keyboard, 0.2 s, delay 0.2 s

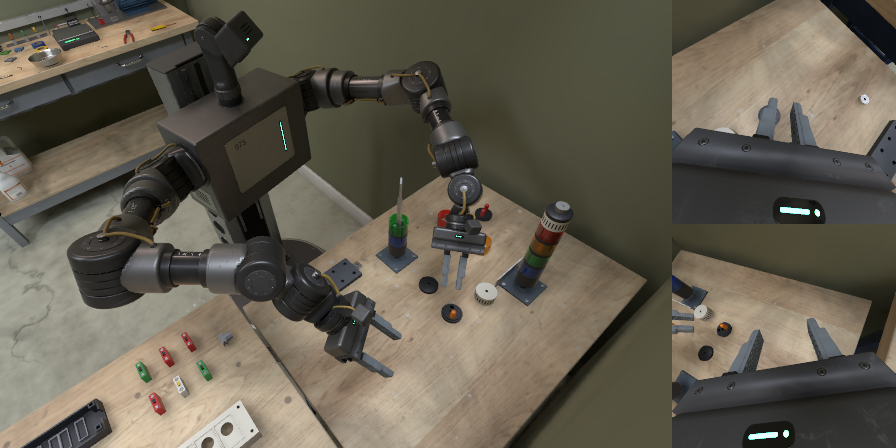R 43 674 297, 70 68 -22, -30 0 -95, 62. L 202 742 485, -19 70 -69, -97 0 26, 20. Base. Camera 862, -6 73 68, 100 8 0

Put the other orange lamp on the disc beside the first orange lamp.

L> a33 r33 s10 i2 l1
